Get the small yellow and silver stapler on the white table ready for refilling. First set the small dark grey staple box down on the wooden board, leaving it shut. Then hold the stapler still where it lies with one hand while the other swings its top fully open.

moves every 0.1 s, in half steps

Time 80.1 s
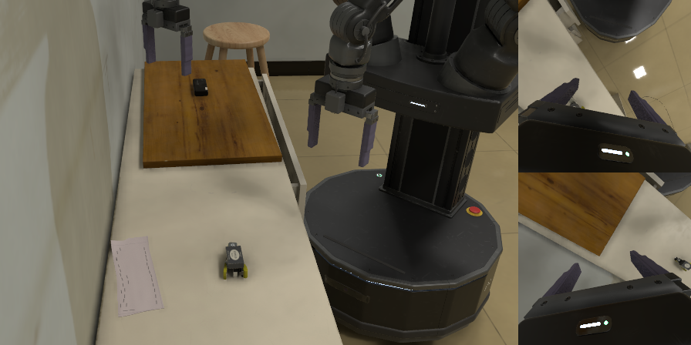C531 R453632595500600500579500439110e520526630 L549646518500600500579500439110e609524543

R502498500 L502498500
R507502491500498500500 L500502498498502502500
R513510476498494500489 L497506494497504505500
R523524452496488501500 L492512487495508509500
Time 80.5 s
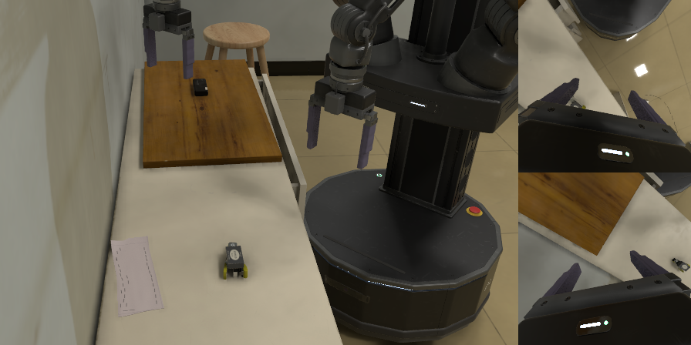C531 R455634591500600499581499441105e520526629 L548647517498600498578501437110e609524543

R534536428496484503478 L485520478494512511500
R542542415494480503500 L480526473490516516500
R544544411494478501486 L478526471488518518500
R542542411494478503500 L478528471488518518500
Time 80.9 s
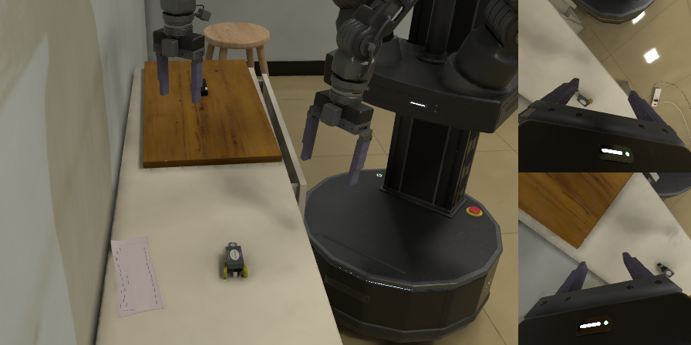C531 R463644572500600496589498455078e517529623 L543653511486599492569504428110e608526541

R542544411494480503487 L476528471488518518500
R542544413494480501500 L478528471488518518500
R542542411492478501486 L476526471489518520500
R544542411492478503500 L476528471489518520500
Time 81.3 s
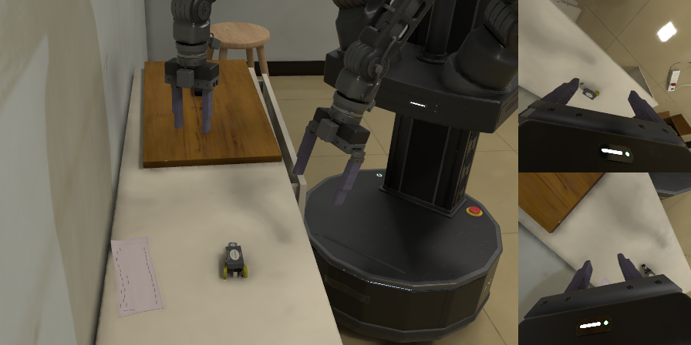C531 R472654553500600491595498470055e514534613 L537660504471595487557506418110e606529536

R544544411494480503497 L478528471488518518500
R542544411494480501500 L478526471488518518500
R542544413492478501500 L476526471489518520500
R542544413492478503500 L476526471489518520500
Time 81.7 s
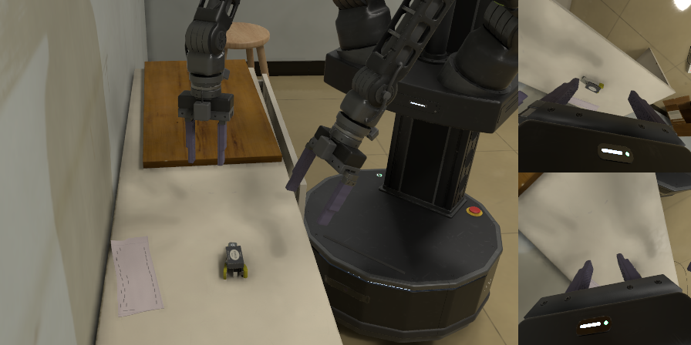C531 R481665533500599487599498486054e512542601 L532666498456589484544506411110e605535529

R542542411492480503500 L476526473488518518500
R542542411494480501500 L476526473490518518500
R542544413494478501500 L478526471488518518500
R542544413492478503500 L480524473488518518500
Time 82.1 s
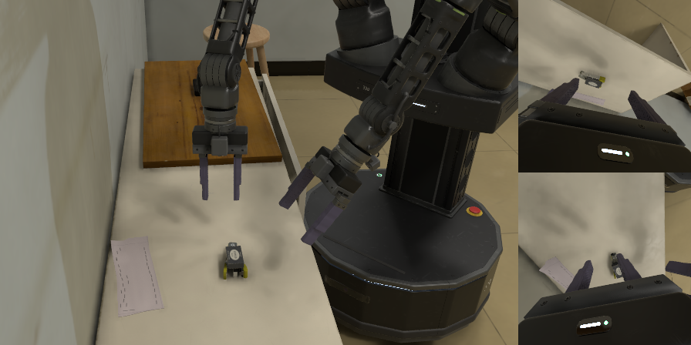C531 R491675513502599483600498502054e512553588 L526673491443581484531503405110e606544519

R542542413492480503500 L478522477490516518500
R534536428494484503500 L483518480492512515500
R525526450496488501500 L490512487495508509500
R514512472496492501500 L495504495497506505500
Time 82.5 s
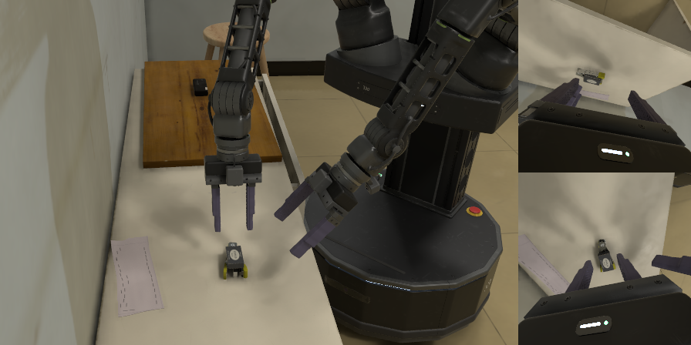C531 R497682499503598480599499514054e515564578 L523676487435575485522500402110e607552512

hold
hold
hold
L500498500
hold
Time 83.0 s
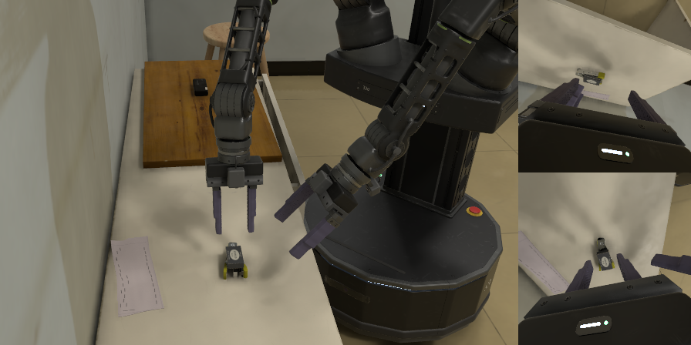C531 R497682499503598479599500515054e515565578 L523676487435574486522500402110e608553511

hold
hold
R500496502
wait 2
R502500500500500500497
R503506492
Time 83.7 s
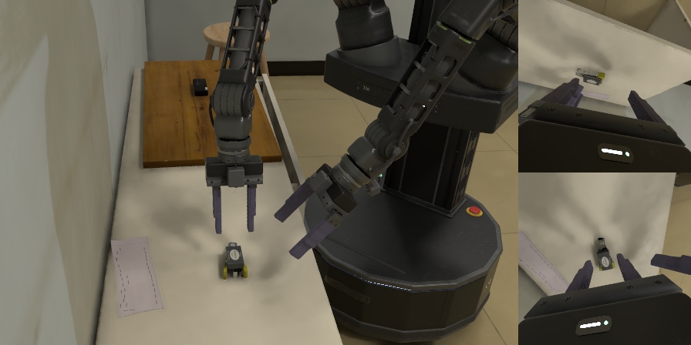C531 R497682499503598479599500514054e515565578 L523676487435574486522500402110e608553511

R503514481
R504526471500500500497
R503534467
R503536475500500502497
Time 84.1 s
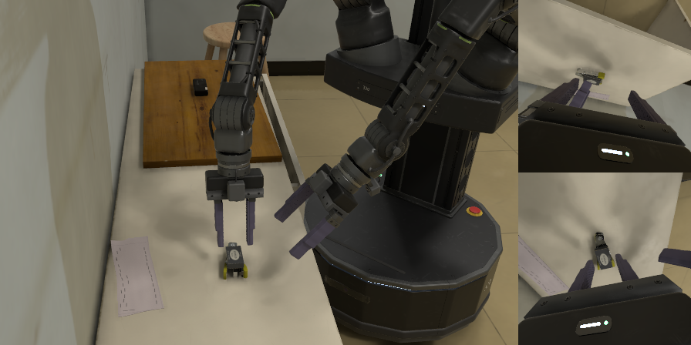C531 R498688493504598480599499515048e517573573 L523676487435574486522500402110e608553511

R502530488
R501522496498500500500
R500514500
R500506502
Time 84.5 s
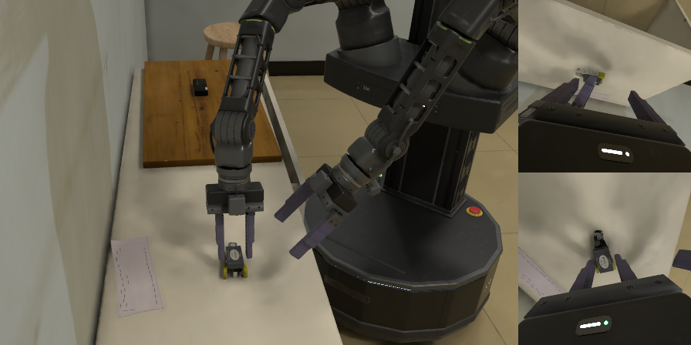C531 R498693491503598480599500515045e518579571 L523676487435574486522500402110e608553511

hold
hold
R500498502500500500497
hold
hold
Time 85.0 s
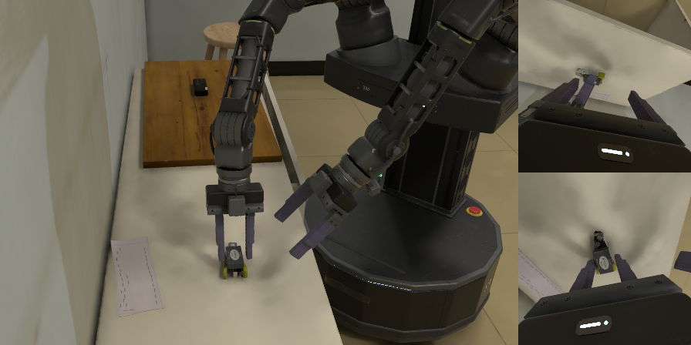C531 R498694491503598479599500515045e518579571 L523676487435574486522500402110e608553511

hold
R500498500500500500497
hold
R502498502500500500497
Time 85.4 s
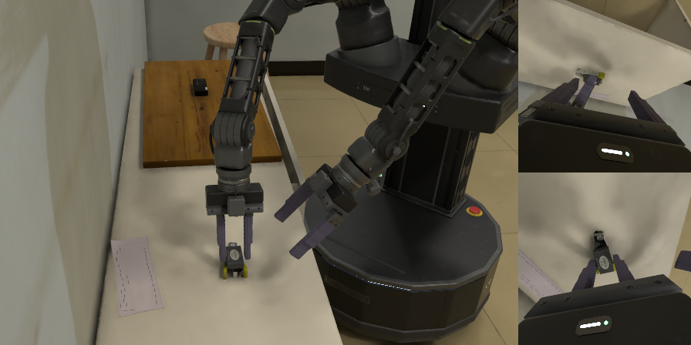C531 R498694491503598480599500515036e518579571 L523676487435574486522500402110e608553511

hold
R500496500500500500497
hold
R500498502500500500497
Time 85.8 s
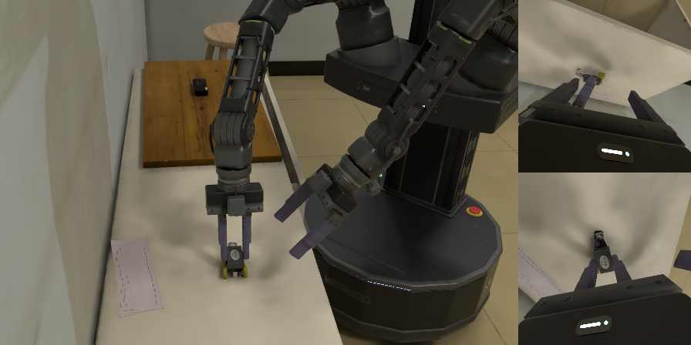C531 R498694491504598480599500515032e518579571 L523676487435574486522500402110e608553511

hold
R500496502498500500497
R500484502
R501470504
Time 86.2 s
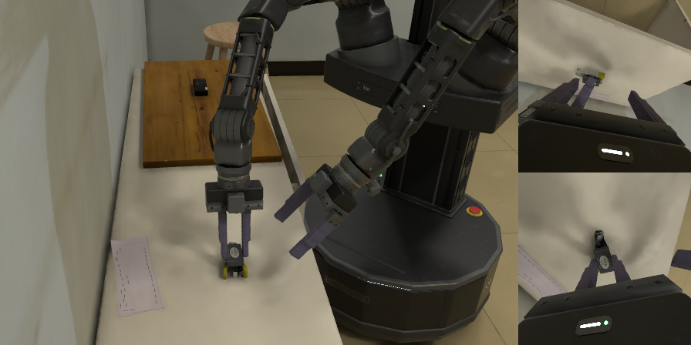C531 R498692491503598479599500515031e517578572 L523676487435574486522500402110e608553511

R501456510
R498450516
R500464512
hold
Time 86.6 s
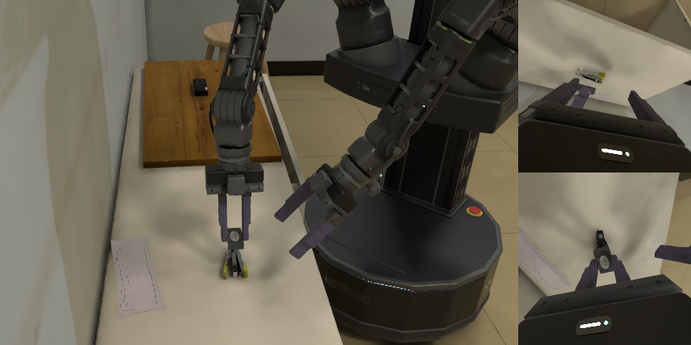C531 R498684494503598479599500515031e516569575 L523676487435574486521500402110e608553511

hold
hold
R497498519
R494498541
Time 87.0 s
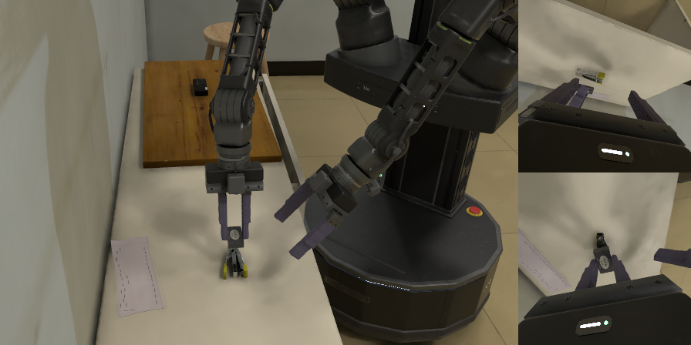C531 R497684496503598479599500515031e516568576 L523676487435574486522500402110e608553511

R488498568
R485498589
R482498600
R483498604502500500500
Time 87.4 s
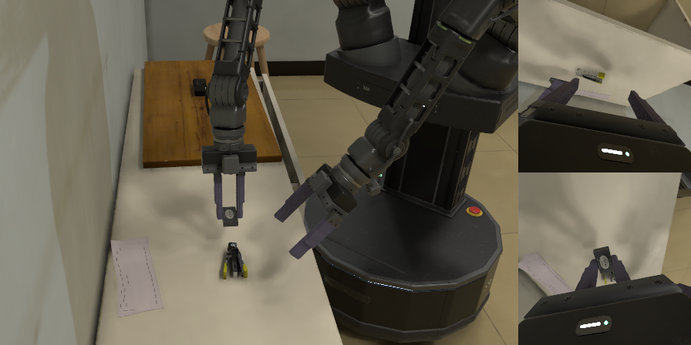C531 R494684516503598479599500515031e511558586 L523676487435574486521500402110e608553511

R483498604
R483500604
R483500604
R483498604
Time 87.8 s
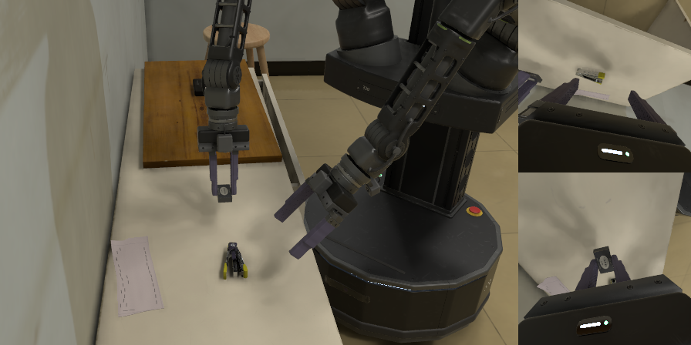C531 R490684539503598479599500515031e507551599 L523676487435574486521500402110e608553511

R483498604
R483500604
R483500604
R483498604
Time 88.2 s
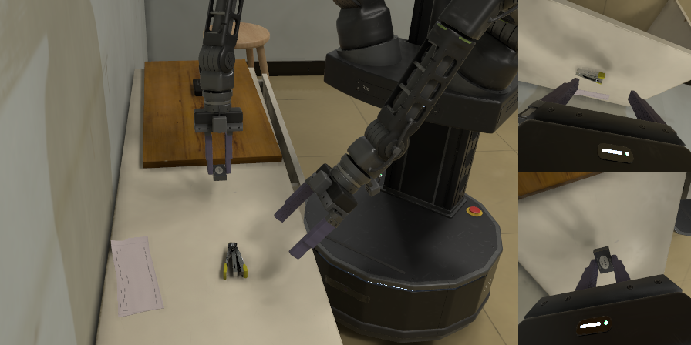C531 R485684562503598479599500515031e504546614 L523676487435574486521500402110e608553511

R482498602
R482498602
R483498604
R483500604
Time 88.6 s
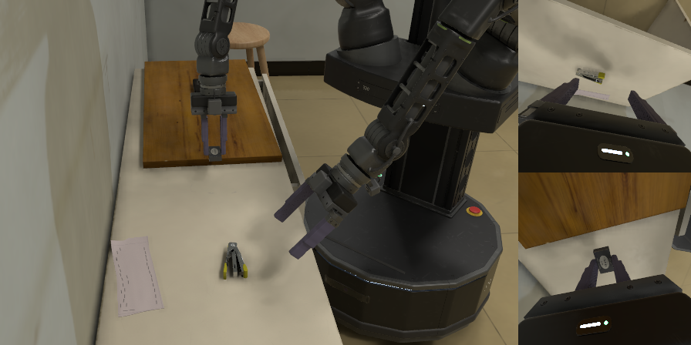C531 R481684585503598479599500515031e503544631 L523676487435574486521500402110e608553511

R482500602
R482498602
R486504597
R486510589
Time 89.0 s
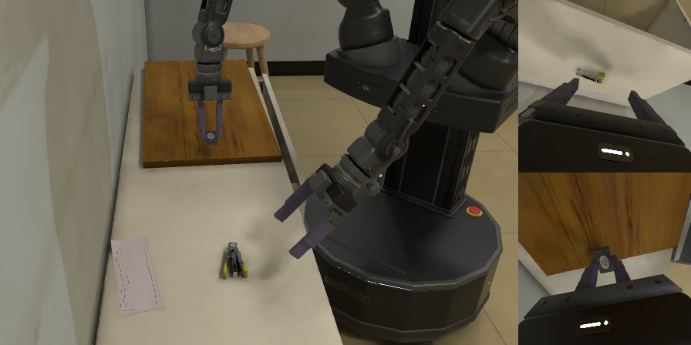C531 R478685606504598479599500515031e505544646 L523676487435574486521500402110e608553511

R488524570
R491534552
R496534531
R498526516
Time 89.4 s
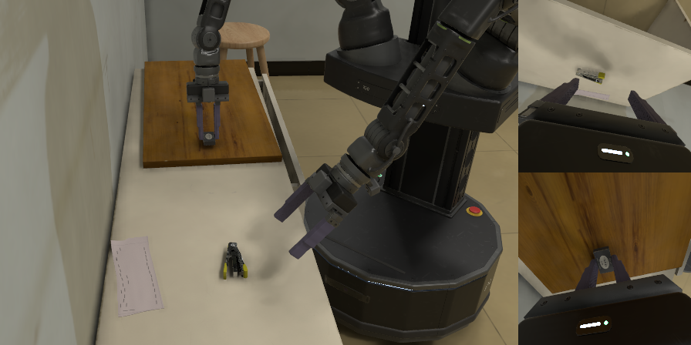C531 R476692616504598479599499515031e504549654 L523676487435574486522500402110e608553511

R501518506
R500510502500500502519
hold
hold
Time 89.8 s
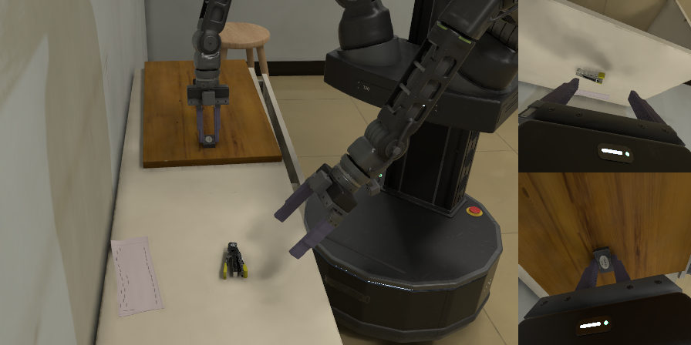C531 R476694617503598479599500515032e503551654 L523676487435574486522500402110e608553511

hold
hold
hold
hold
hold
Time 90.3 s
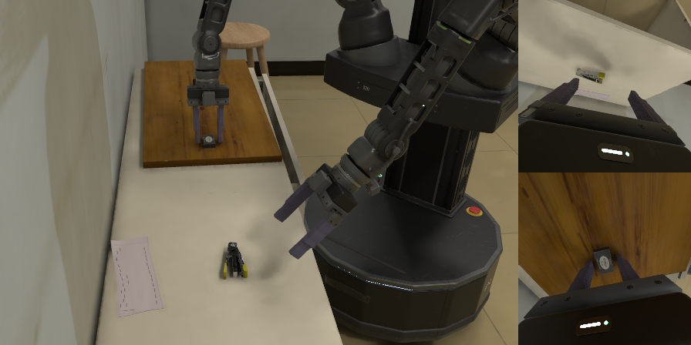C531 R476694617503598479599500515050e503552654 L523676487435574486522500402110e608553511

R502486500
R503472493 L500498500500500502495
R505456477
R508446454500500500497 L500498500500500500489
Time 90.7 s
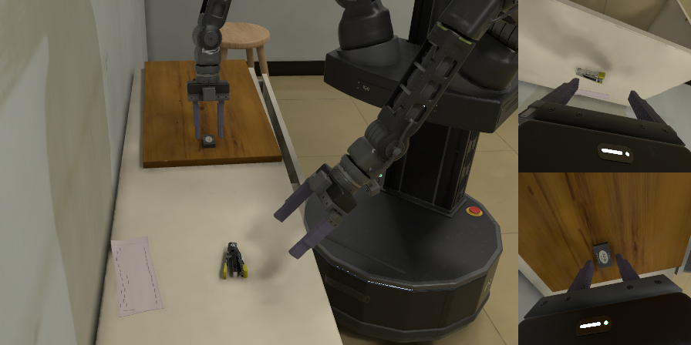C531 R476689615503598479599500515050e505547653 L522676487434574486521500402110e608553511

R510454430498502500500 L498500500
R514470411496502499500 L498500500500500502487
R514486401496504499500 L498500500
R516498397494506501491 L496500499498502502490
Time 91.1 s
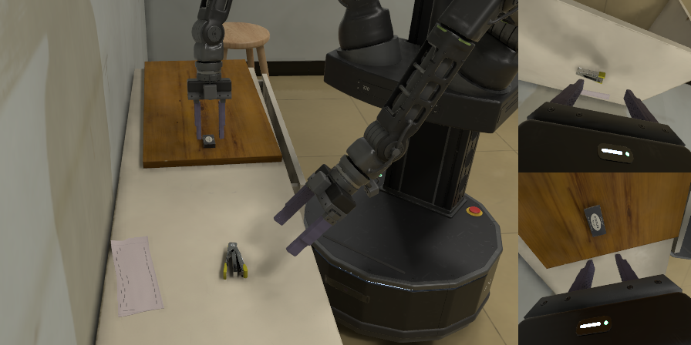C531 R478682596503597478599500513047e506542643 L522677487434574486521500402090e608554511

R515502395494506501500 L494500499499502504500
R515502395494506499496 L496502501501502504486
R515502395494506499500 L496502501
R514502397494506501496 L494502501498502502483
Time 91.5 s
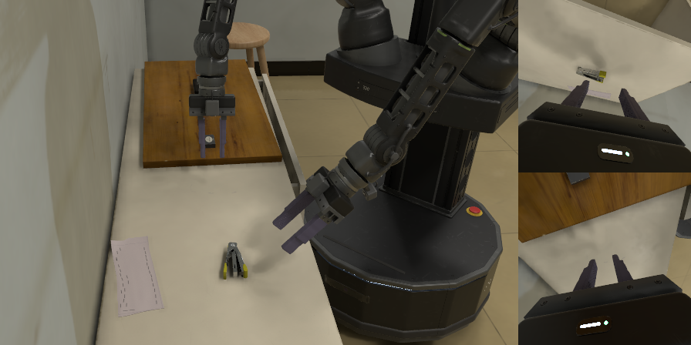C531 R481683573502596473600500508036e503545629 L520677487432572487520501402068e608555509

R514500397494506501500 L494500499499502504500
R515500397494506501497 L494500499499502504483
R515500395494506501500 L494500499
R515502395494504501496 L492502501501502504484
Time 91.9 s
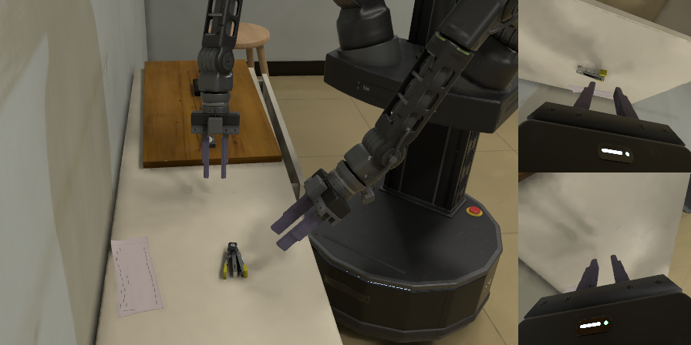C531 R484683550501595469600500503029e503548613 L519678487430571487519500402042e608557509

R514502397494504501500 L492502501
R515500395492506501496 L494502499499500504486
R515500397492506501500 L494500501
R514502397494506501496 L496500501498502502490
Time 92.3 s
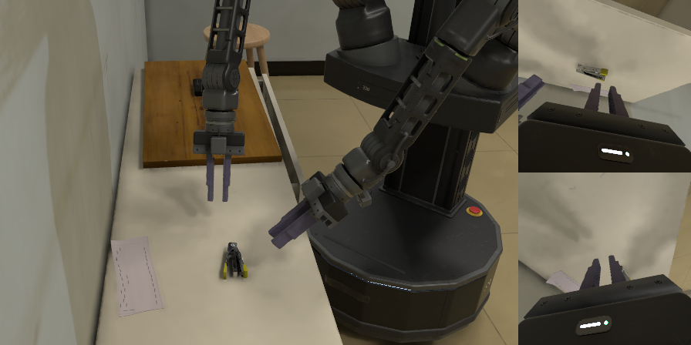C531 R487684526499594465600500499021e506553598 L517679487429569487518500402019e607559508

R514502397494506501500 L496500501
R515500397494506501497 L496500501500502502496
R514502399494506501500 L496500501
R512504401494506501500 L498500498500500502495
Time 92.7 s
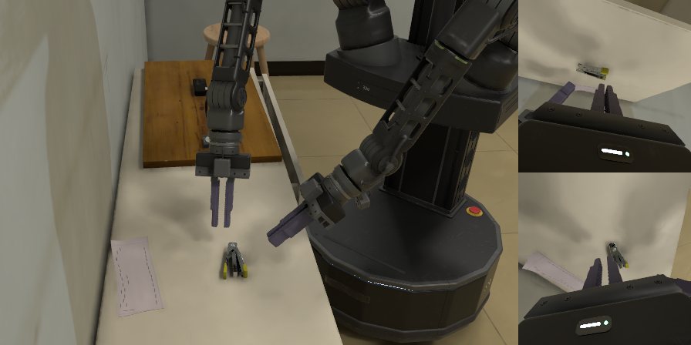C531 R490685503498592461600500495014e511561584 L516679487428568488517500401005e608560507

R513508407 L498500500
R512512417 L498498502498500502500
R510510440498500500500 L498498502
R506506461
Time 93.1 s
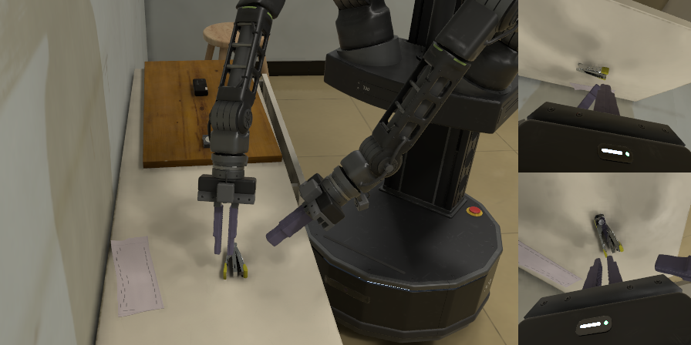C531 R492687486497592460600500493014e516571574 L515679487427567488517500401000e607561507

R501502482
hold
L500498500
hold
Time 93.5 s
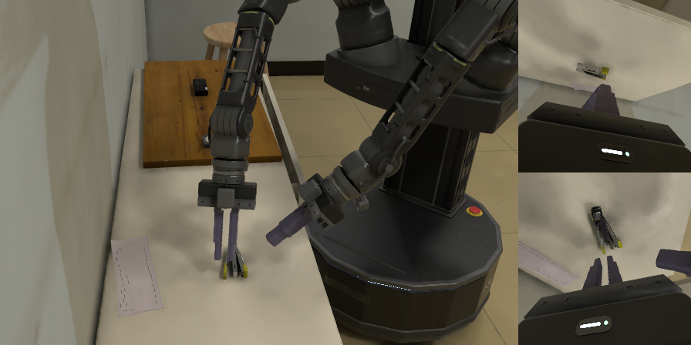C531 R493688483497591460600500493014e517573573 L515679486427567487517500401000e607561507

R500500500498500500500
R502504498494500501500 L500500500
R501510496488500502500 L496502501500500502500
R499518494484498500500 L492506499
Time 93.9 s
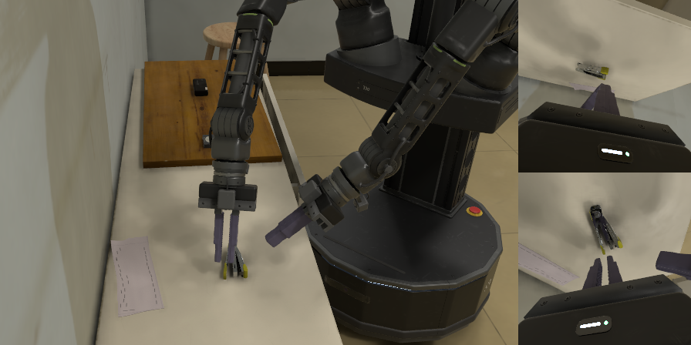C531 R493689482497590457600500493014e516574574 L515679486427567488517500401000e607562507

R501526494482498501500 L488510498500500502500
R501526496486500502500 L481512497499500504500
R502520500492500501500 L479514495499500506500
R500516502 L475518494499500506500
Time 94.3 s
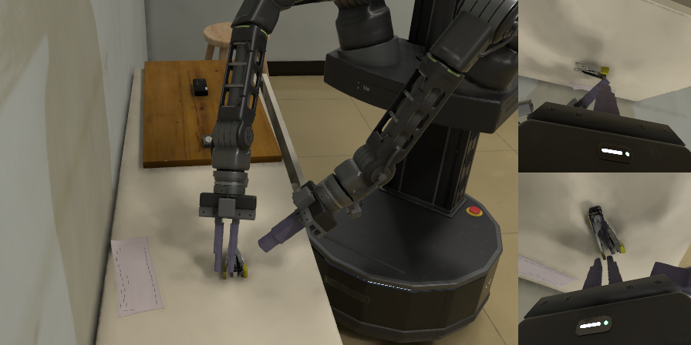C531 R493695481497585447600500494014e512579576 L511683485424564488516500401000e605567506

R500512502 L473520492499498508500
L475520494499498508500
R502498500500500500486 L479518493499500506500
L481512495499500504500
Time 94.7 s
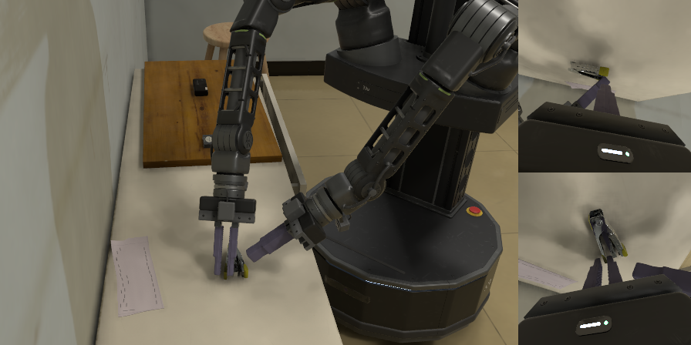C531 R493697481497585447600500494014e512581576 L505687483421560487517501401000e603575506

L486508498
R502500502 L490506499498500502500
L494504499
hold
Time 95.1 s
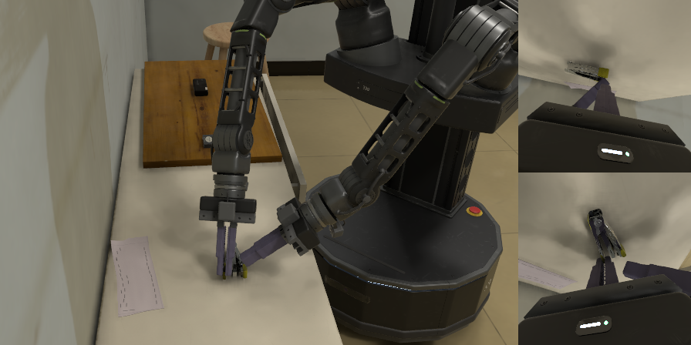C531 R493697481497585447600500494005e512581576 L502689483420559486517500401000e602579506

hold
hold
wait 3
L498504498
L493512497
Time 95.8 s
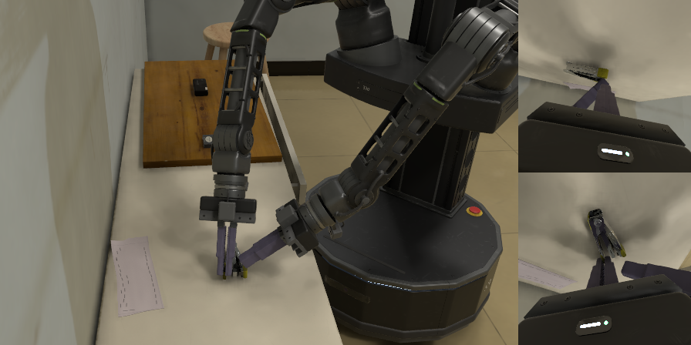C531 R493697481497585447600500494005e512581576 L501690482420559486517500401000e602579506

L494518499
L494518499
L496516501
L498512500
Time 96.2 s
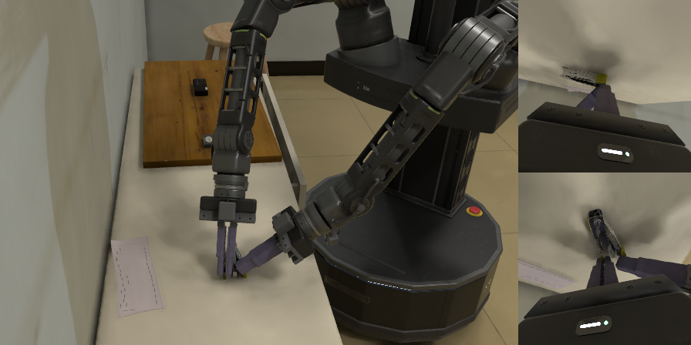C531 R493697481497585447600500494005e512580576 L500694482420559486517500401000e601584506

L504508501
L512506502
L519506505
L523506509
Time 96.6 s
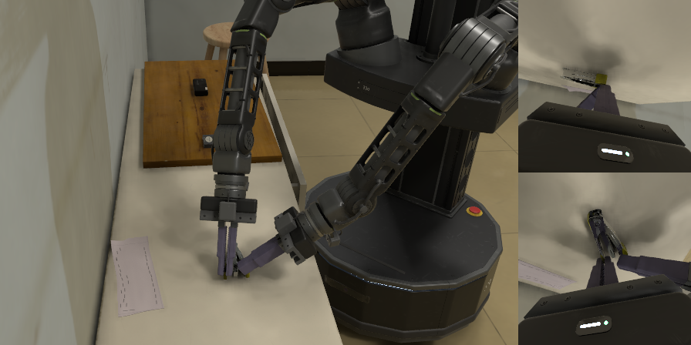C531 R493697481497585447600500494005e512581576 L501694483420558486517500401000e601584506

L533506516
L542506524
L543506534
L540506543
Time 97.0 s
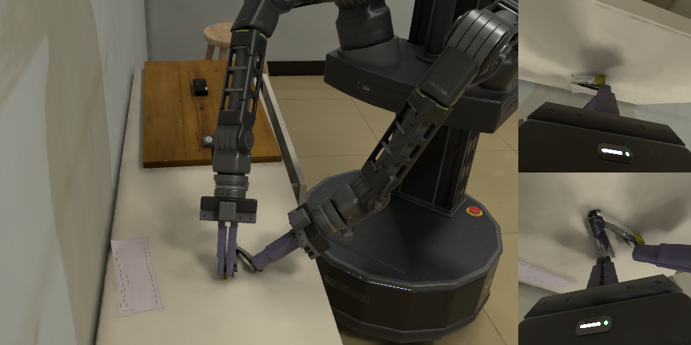C531 R493697481497585447600500494005e512581576 L509694488420558486518500402000e602580506

L535504549
L528504553
L518504556
R500500500 L510504557
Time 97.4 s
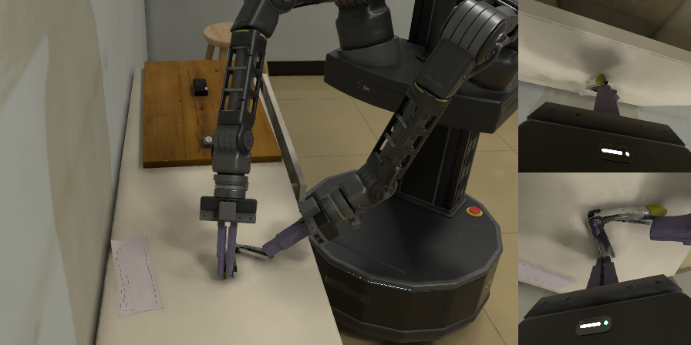C531 R493697481497585447600500494005e512581576 L514694498420558486518500402000e600576508

L500504559
L494502559
L484502557
L475502552
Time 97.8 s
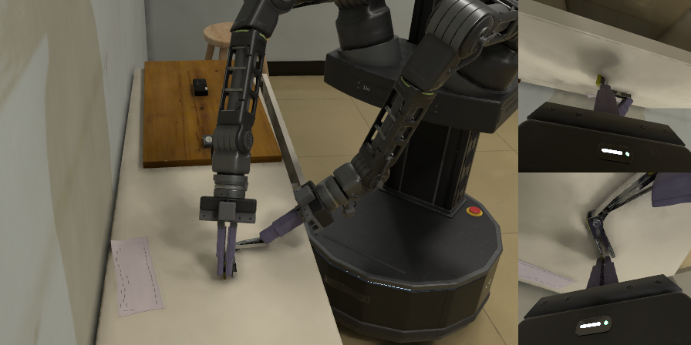C531 R493697481497585447600500495005e512581576 L511695510420559486517500402000e595575512

L469502549500500500500
L462502544
L456502535
L453502527
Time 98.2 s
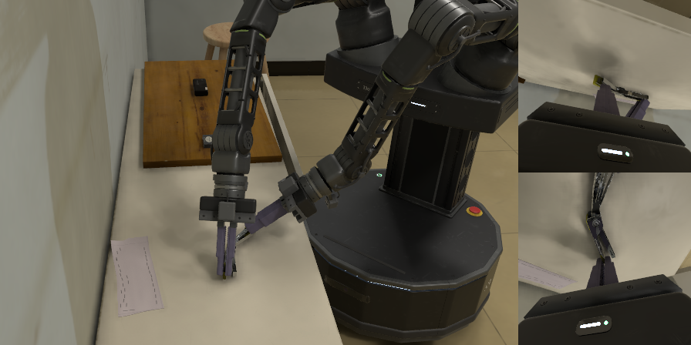C531 R493697481497585447600500495005e512581576 L503695518420558485518500402000e589576518

L454502519
L459502512
L471500506
L484498502
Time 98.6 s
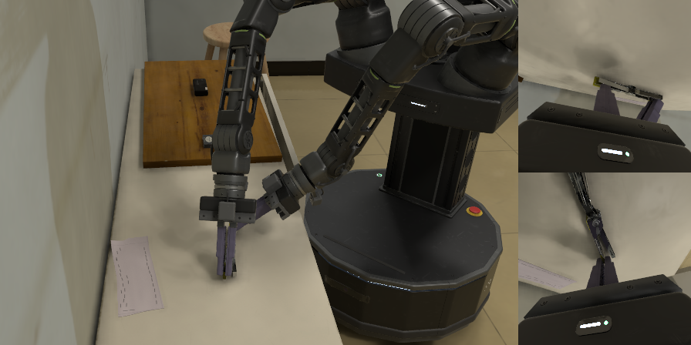C531 R493697481497585447600500495005e512581576 L495695520420559486518500402000e585578522

L498488502
L512474502
L536460501
L550458499
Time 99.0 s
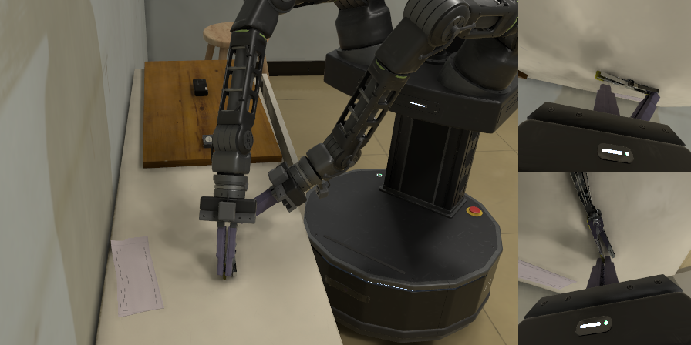C531 R493697481497585447600500494005e512581576 L500689520420559486518500402000e587573521

L534474499
L512492500
hold
hold
R498500500500500500510 L504496499
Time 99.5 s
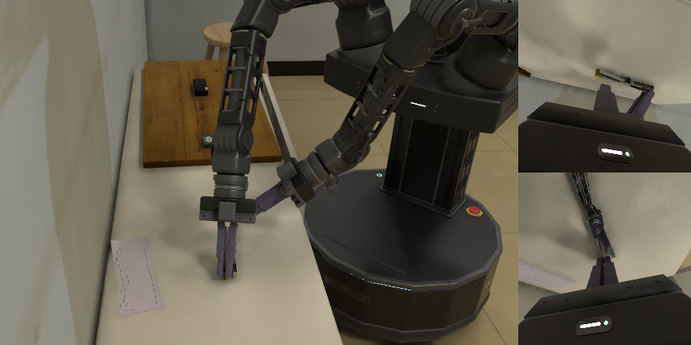C531 R493697481497585447600500494005e512581576 L503687520420559486518500402000e589569520

R496498501500500500508 L510492501500500500510
L519488503500500500509
L525484505500500500516
L533478507
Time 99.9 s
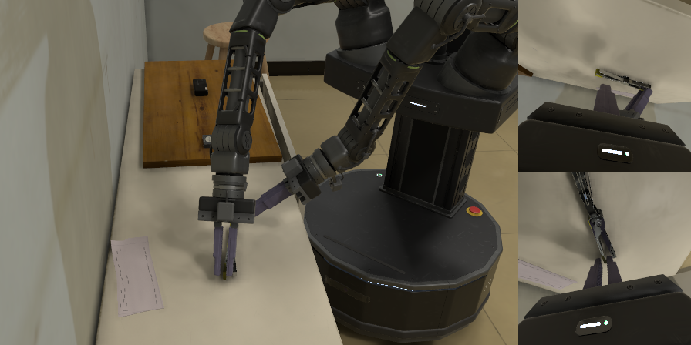C531 R492697481497585447600500494013e512581576 L507685520420559486518500402000e591566519

L540472508500500500531
R500492500 L542468508
R502484500 L539464506500500502534
R503470504 L535462507
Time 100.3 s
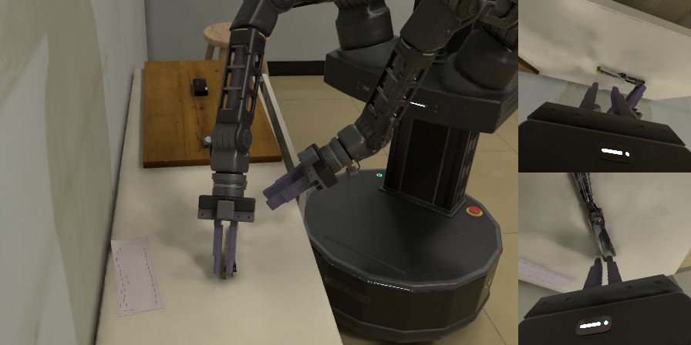C531 R493696481497585447600500494013e512580576 L515678522420559486518500402034e595558518

R500458512500500500509 L531460508500500500536
R496446529502500500500 L529458508
R490436546504500499536 L527460506500500500531
R480432557508500499500 L525464505
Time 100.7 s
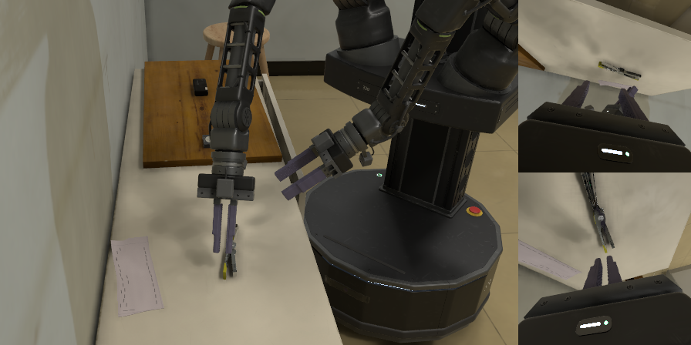C531 R491684487497585448600500494013e511568581 L522669523420559486518500402070e601549519

R469436565512500500540 L519470503500500500518
R463440568514498500540 L512480502
R463444564514498498540 L508488501
R471456549512500498540 L504494501
